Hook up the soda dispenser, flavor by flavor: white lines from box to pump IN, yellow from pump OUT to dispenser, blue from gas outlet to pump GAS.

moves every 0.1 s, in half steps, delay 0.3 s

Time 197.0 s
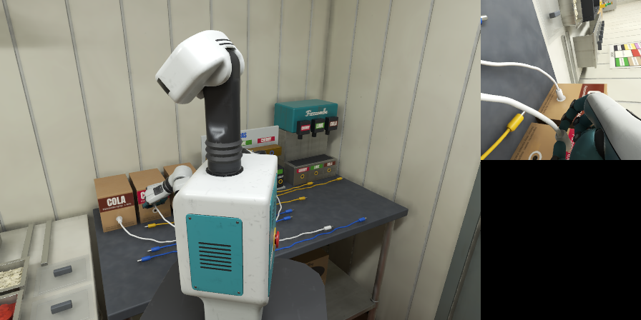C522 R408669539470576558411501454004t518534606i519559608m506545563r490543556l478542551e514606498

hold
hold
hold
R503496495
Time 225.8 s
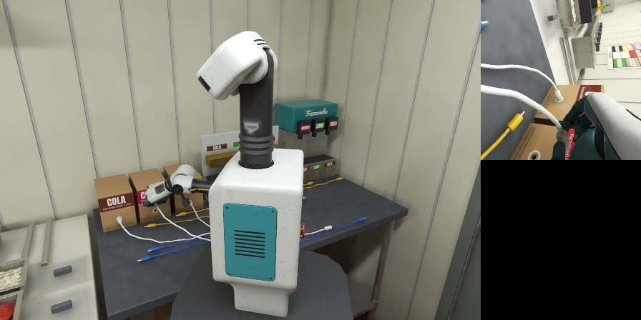C522 R409668538470576557411500454004t518533606i518559608m506545563r490543556l478542551e519630495

R501496496
Rt500507497
hold
R499498498
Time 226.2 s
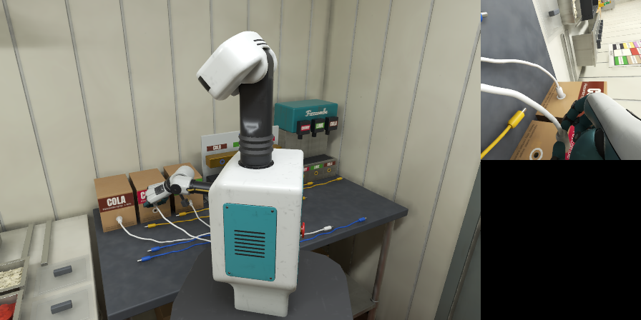C522 R408669540470576557411500454004t518533606i519559608m506545563r490543556l478542551e516632494

R502512499
R505528503
R508548504
R508560504502500499500
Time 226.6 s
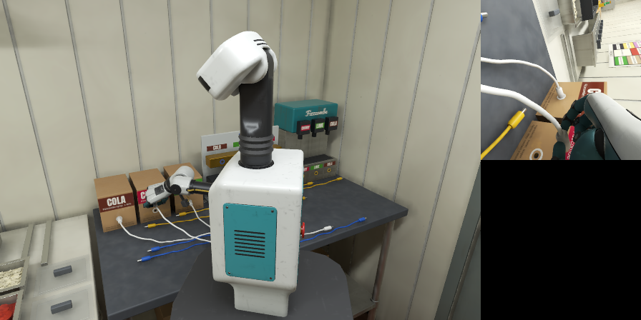C522 R408669540470576558411500454004t517533606i519559608m506545563r490543556l478542551e516632494

R507558502
R505542503
R504520501
R501506497
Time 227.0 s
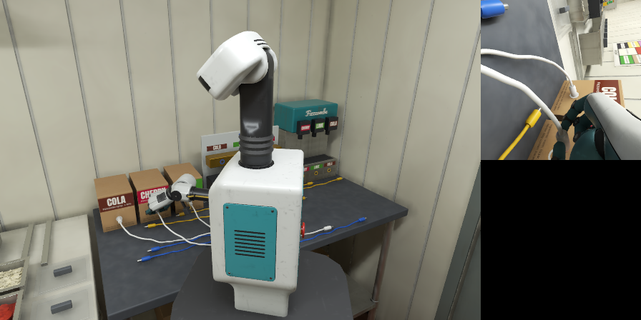C522 R409680541470576558411500454004t517533606i519559608m506545563r490543556l478542551e515636491

hold
hold
hold
R500496500
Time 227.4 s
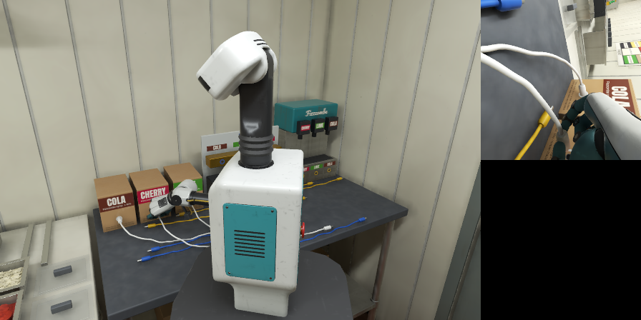C522 R410684541470576558411500454004t517533606i519559608m506545563r490543556l478542551e514638488

R499496503503498501500
R498496507
R498496507503500501500
R496496508503500503500
R495496506
R495496506503500501500
